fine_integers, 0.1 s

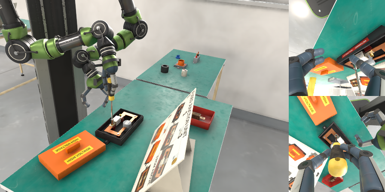R 341 126 223, -1 2 -100, -100 2 1, 22, tips 0 -21 145, 12 16 146, -12 20 145. L 224 94 80, 37 -17 -91, 42 91 0, 59, tips 0 39 137, 12 -38 138, -12 -37 138. Base. Camera 1154 -188 685, -75 44 -49, 48 87 6
34126,12643,22338,-21962,22359,291,2170,0,-2080,14474,1151,1610,14586,-1152,1990,14546,22446,9437,7975,5814,26658,-1256,5934,0,3905,13705,1151,-3758,13813,-1152,-3721,13798,0,0,0

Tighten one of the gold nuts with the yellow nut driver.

34052,12706,22009,-14743,27602,86,721,0,559,13321,1152,-464,13713,-1151,-452,13501,22498,9459,7974,5814,26670,-1272,5924,0,3901,13712,1152,-3772,13766,-1151,-3779,13794,-7,17,4
